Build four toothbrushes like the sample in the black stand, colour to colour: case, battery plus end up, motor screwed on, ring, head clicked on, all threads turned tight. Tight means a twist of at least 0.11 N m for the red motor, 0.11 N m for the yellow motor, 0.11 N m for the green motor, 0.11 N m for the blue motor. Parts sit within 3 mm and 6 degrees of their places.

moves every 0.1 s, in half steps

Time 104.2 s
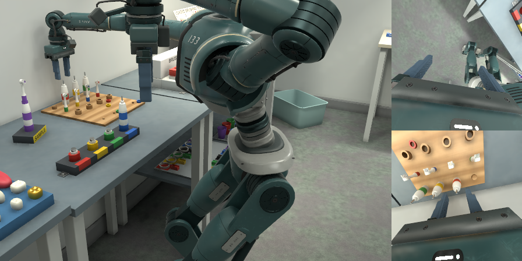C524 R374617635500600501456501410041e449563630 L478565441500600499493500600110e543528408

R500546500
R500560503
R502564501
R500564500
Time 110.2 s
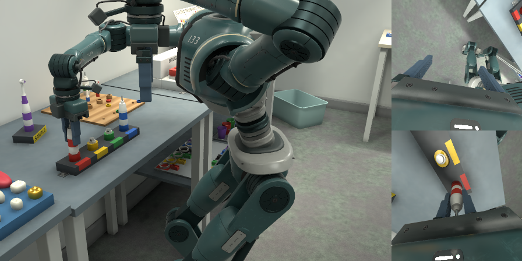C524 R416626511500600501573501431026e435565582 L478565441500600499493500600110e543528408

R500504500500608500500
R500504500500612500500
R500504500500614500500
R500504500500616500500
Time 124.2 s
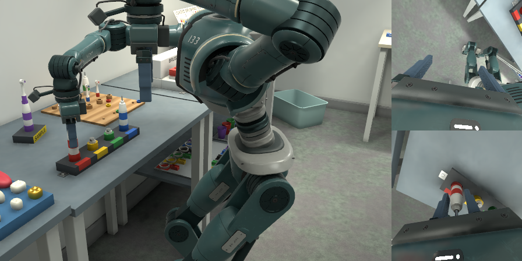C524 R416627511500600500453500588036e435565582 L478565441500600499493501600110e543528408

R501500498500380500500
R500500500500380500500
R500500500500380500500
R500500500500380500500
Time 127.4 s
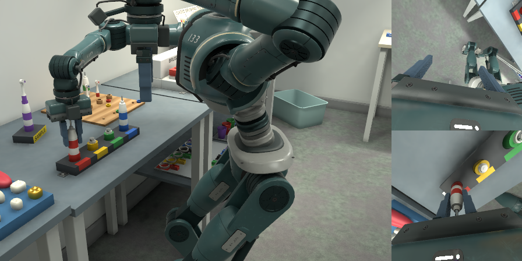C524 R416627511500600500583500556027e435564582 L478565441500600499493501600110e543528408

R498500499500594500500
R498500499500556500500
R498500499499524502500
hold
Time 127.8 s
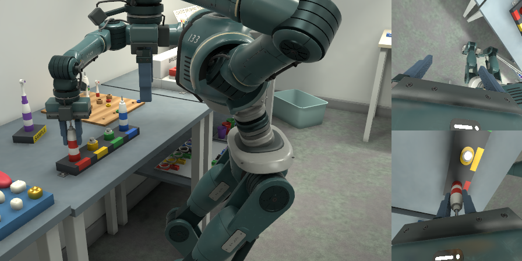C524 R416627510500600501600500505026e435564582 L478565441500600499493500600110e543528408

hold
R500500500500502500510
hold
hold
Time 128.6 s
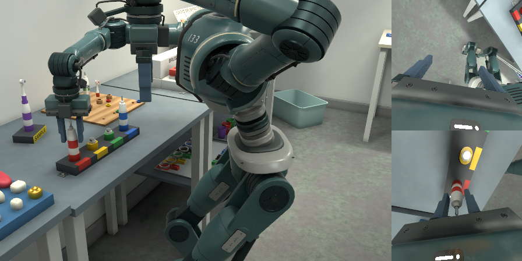C524 R416624510500600501600500503035e435563582 L478565441500600499493500600110e543528408

R500428500
R500418503500498500500
R495434519500488500500
R490458541500476500500
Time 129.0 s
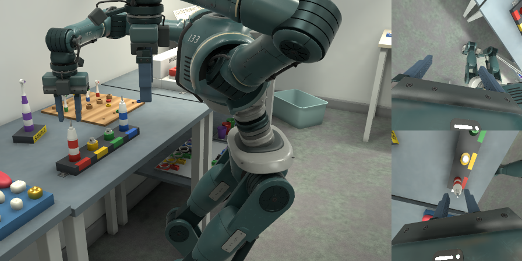C524 R416609513499600501600500509035e436556584 L478565441500600500493500600110e543528408

R482480570500458500500
R475490591500440500500
R472496604500426500500
R473498607500418500500
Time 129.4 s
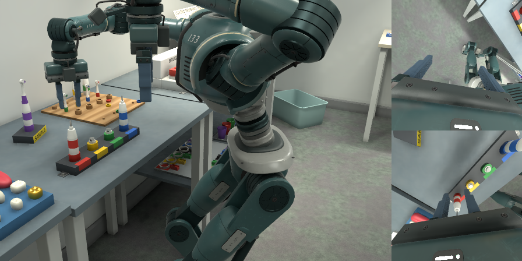C524 R411607533499600500585501553035e437555600 L478565441500600500493500600110e543528408

R473500607501412498500
R471498605503408500500
R471498603502402501500
R472498604502398501505
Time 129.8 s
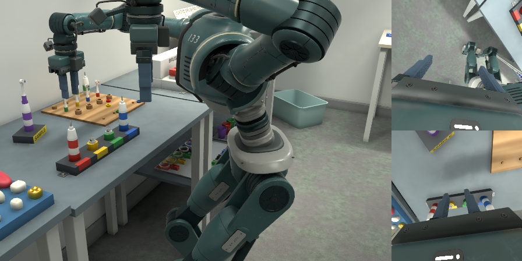C524 R405606555499600500531500595035e442557618 L478565441500600500493500600110e543528408

R471500605500396500500
R472500604500394500500
R474500602502392501500
R472500601502392501500
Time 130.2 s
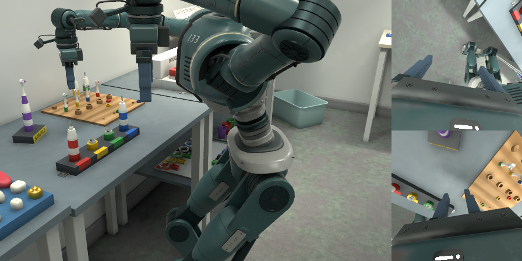C524 R400606575499600500464500593036e449559631 L478565441500600500493500600110e543528408

R473500599502394501500e531500541
R473500599502396501500e529498537
R475500598501396498500
R475502598501398498500
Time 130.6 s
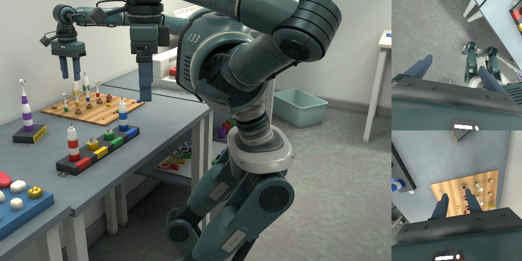C524 R394606599501600500406501533040e456560639 L478565441500600499493501600110e543527408

R472504601502400501500
R472502604502400501500
R474504605500402500500
R474506605500404500500
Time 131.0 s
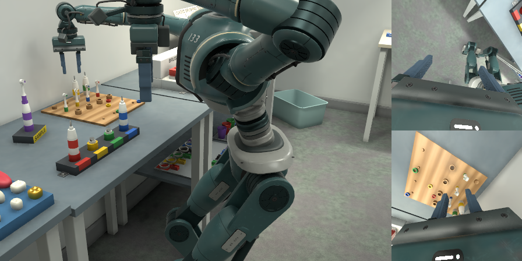C524 R388607622500600499407500462040e459561642 L478565441500600500493500600110e543527408

R472510604502410501500
R472512601502418501500
R476516596503428500500
R477522589503438500500
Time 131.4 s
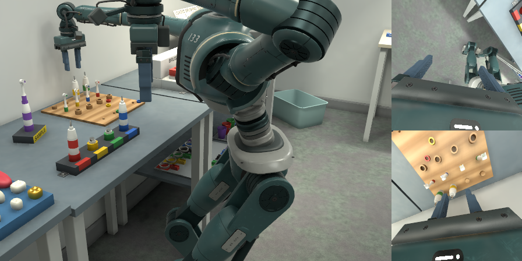C524 R383610643501600500443500418040e457561641 L478565441500600500493500600110e543527408

R482528563502456501500
R490532531502476501500
R495524509
hold
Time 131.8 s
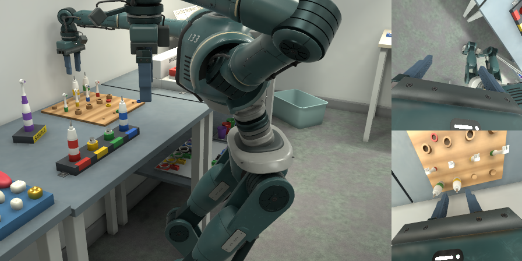C524 R381615650500600500456501410040e455563638 L478565441500600499493500600110e543527408

hold
hold
hold
R500516500
R500536500
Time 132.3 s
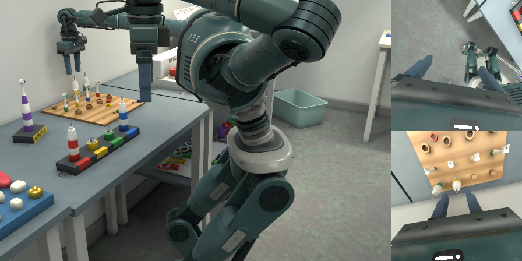C524 R381616650500600501456501410040e455564638 L478565441500600499493500600110e543527408

R502554501
R502564501
R501566498
R501560498
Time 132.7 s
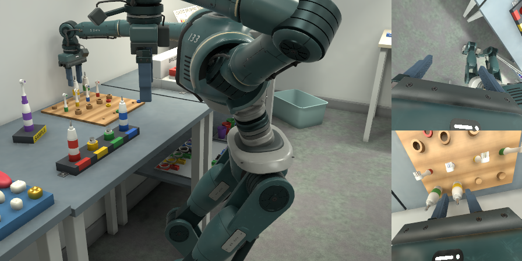C524 R381629650500600501456501410040e455569638 L478565441500600499493501600110e543527408

R500544500
R500526500
R498512499
hold
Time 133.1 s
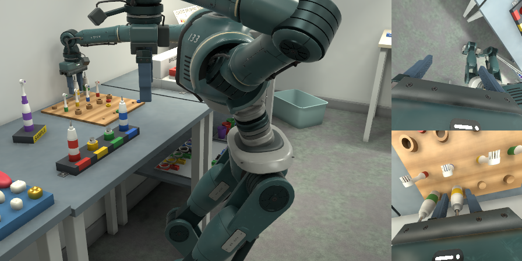C524 R381636650500600501456501410040e454572637 L478565441500600499493500600110e543527408

R500500500
R502500501500500500481
hold
R500500500
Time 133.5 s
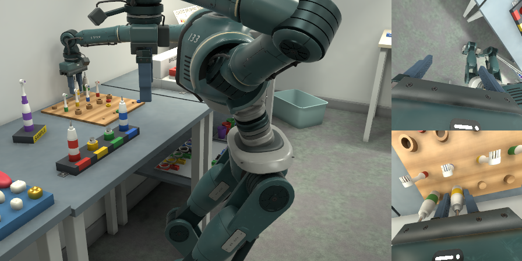C524 R381636650500600501456501410028e454572637 L478565441500600499493500600110e543527408

hold
hold
hold
R500476500
R500450497500498500500
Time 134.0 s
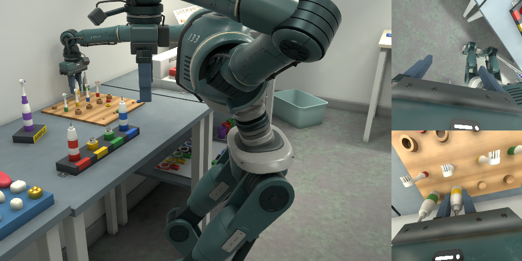C524 R381634650500600501456501410026e455572637 L478565441500600499493501600110e543527408

R504426485500492500500
R512418466500486500500
R524428442500478500500
R531450420498472499500
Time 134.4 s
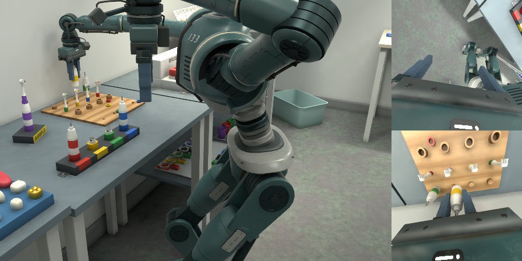C524 R383619643499600501466501406026e459565642 L478565441500600499493500600110e543527408

R534470407498466499500
R534482401498464499500
R536492398498462499500
R539498398498460499500
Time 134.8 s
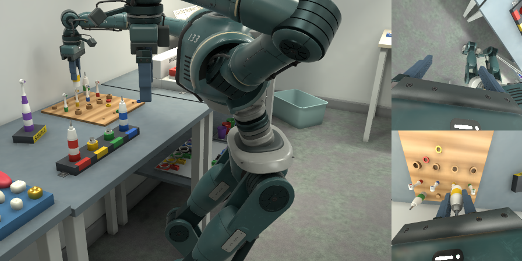C524 R391614622500600501491501400026e462564645 L478565441500600499493501600110e543527408

R538500399500458500500
R536500398500456500500e486498491
R536502398498456499500e481496485
R536502398498456499500e476498478
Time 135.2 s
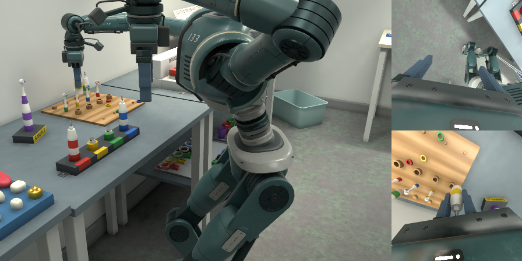C524 R399614600500600501523501403026e460564643 L478565441500600499493501600110e543527408

R538500399498456499500e473500473
R538500399500454500500e471498466
R538500399500456500500
R539502398498456499500
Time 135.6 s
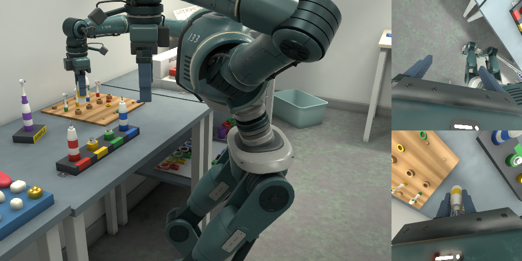C524 R407614579499600501554501416026e454564637 L478565441500600499493501600110e543527408

R539502398498458499500
R538504399500458500500
R537504401500460500500
R538504399498462499500
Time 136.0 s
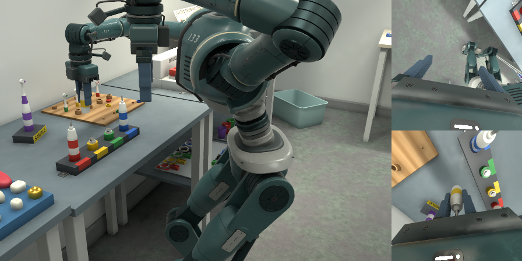C524 R414615559500600501575501434026e445565625 L478565441500600499493501600110e543527408

R538504399498466499500
R537506401500468500500
R534510407500472500500
R530514419500478500500
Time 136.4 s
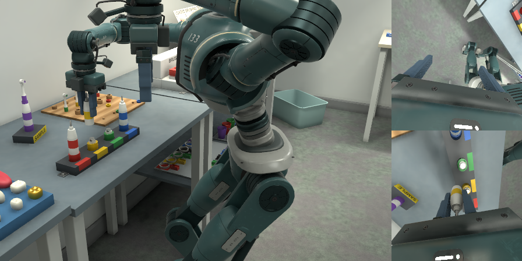C524 R422616538500600501589500455026e438566608 L478565441500600499493501600110e543527408

R519522448500486500500
R508526478
R501518496
hold
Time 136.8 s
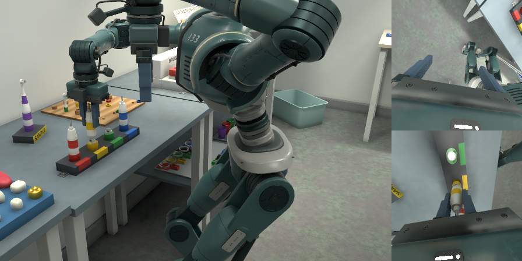C524 R426621529500600501593500463026e437568602 L478565441500600499493501600110e543527408

R500500500
hold
R500502500
R500506500
R500512500
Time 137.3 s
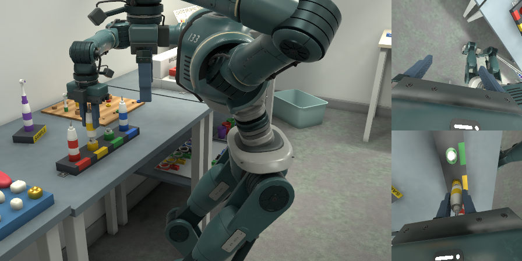C524 R426622528500600501593500463026e437568602 L478565441500600499493500600110e543527408

R500514500
R500512500
R500512500
R500512500
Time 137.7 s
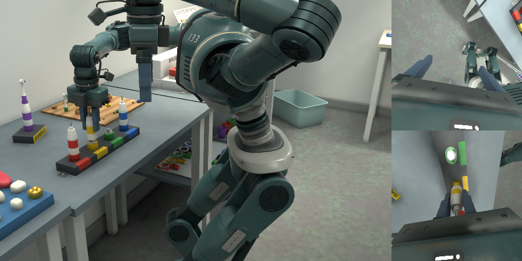C524 R426624528500600501593500463026e437570602 L478565441500600499493500600110e543527408

R500510500
R498508499499506502500
R500506500499536502500
R500502500498570499500e500498503
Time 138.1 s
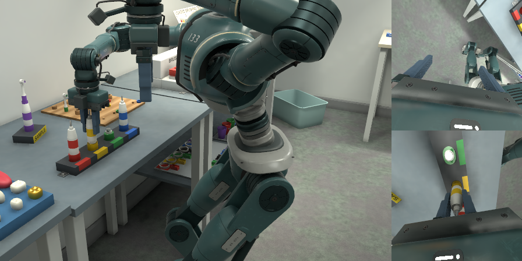C524 R426626528499600500588501453026e437571602 L478565441500600499493500600110e543527408

R500502500498594499500
R500504500500608500500
R501504498500616500500
R501504498500616500500
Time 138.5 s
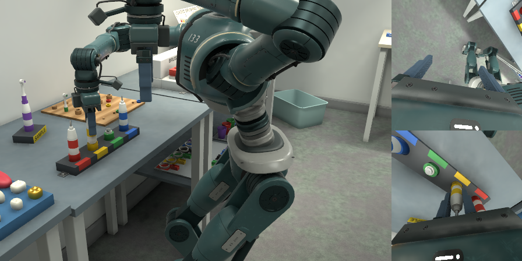C524 R426626528500600501532501405026e437571602 L478565441500600500493500600110e543527408

R500504500498616499500
R500504500498616499500
R500504500500616500500
R501504498500618500500
